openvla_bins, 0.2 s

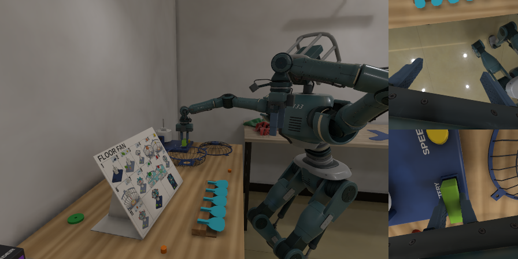R -65 80 1584, 0 98 21, 98 3 -17, 24. L 276 -5 778, 0 97 24, 50 -20 84, 110. Base. Camera 507, 0 -97 -23

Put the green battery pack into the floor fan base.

131 128 127 128 128 128 1 128 128 128 128 128 128 255 128 128 128
